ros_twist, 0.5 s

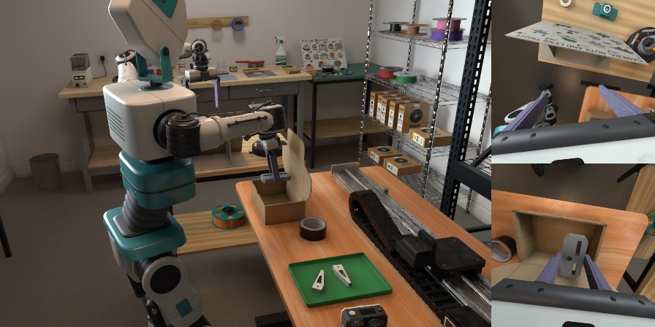R 535 49 128, 15 -6 -99, 33 94 -1, 53. L 411 411 351, 0 0 -100, 100 0 0, 128. Base. Camera -335 -1210 825, 47 80 -39, 86 -52 -3

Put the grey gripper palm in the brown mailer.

right_twist: {linear: {x: 0.006, y: 0.008, z: -0.001}, angular: {x: 0.00, y: 0.01, z: 0.00}}
right_gripper: {position: 0.043}
left_twist: {linear: {x: 0.000, y: 0.000, z: 0.000}, angular: {x: 0.00, y: 0.00, z: 0.00}}
left_gripper: {position: 0.128}
cmd_vel: {linear: {x: 0.000, y: 0.000}, angular: {z: 0.000}}
